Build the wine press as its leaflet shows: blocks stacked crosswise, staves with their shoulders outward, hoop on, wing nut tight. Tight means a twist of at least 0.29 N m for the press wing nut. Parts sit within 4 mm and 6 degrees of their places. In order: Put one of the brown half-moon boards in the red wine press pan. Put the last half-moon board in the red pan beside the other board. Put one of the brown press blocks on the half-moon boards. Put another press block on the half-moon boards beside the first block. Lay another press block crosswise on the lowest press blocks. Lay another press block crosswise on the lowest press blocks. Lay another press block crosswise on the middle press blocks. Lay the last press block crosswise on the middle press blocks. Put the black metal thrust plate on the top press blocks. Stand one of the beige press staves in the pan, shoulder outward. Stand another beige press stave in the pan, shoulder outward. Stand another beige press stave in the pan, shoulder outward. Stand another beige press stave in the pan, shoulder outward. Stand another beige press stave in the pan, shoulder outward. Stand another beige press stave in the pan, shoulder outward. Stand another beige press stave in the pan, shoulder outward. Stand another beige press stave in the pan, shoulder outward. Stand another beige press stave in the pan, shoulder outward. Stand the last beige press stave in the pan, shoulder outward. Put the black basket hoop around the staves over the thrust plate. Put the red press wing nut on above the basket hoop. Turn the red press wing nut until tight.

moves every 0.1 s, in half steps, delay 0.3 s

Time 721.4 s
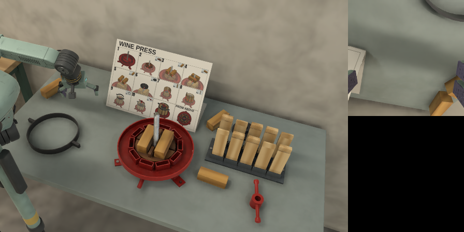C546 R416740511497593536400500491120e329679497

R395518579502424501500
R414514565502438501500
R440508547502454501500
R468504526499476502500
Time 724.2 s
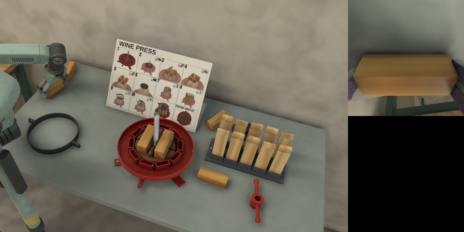C546 R378760539469593522442500419109e316688489

R566464425500522500500e518484512
R583466406500528500500
R592470395498532499500
R592470395497532501500
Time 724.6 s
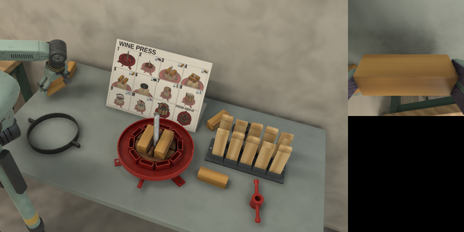C546 R384751532471593524436500423109e316684489

R592470398497532501500
R592470398498532499500
R593468396498534499500
R592468398498534499500
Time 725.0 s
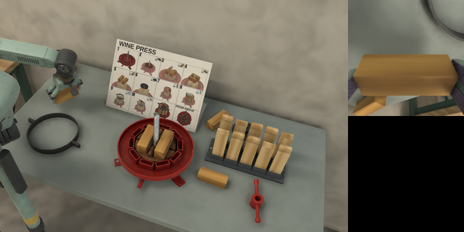C546 R402745512477592530421500439109e325680494

R596466395498536499500e625476534
R595466397498536499500
R597468398498536499500
R596470400498534499500
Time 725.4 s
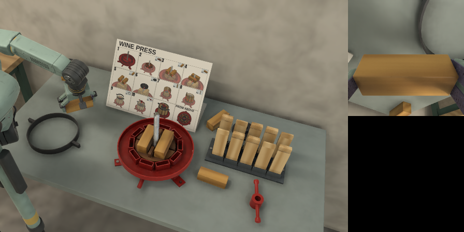C546 R421738491485593535408500460109e344674502

R597472398498534499500
R600472397498536499500
R601474398500536500500
R604478402498536499500
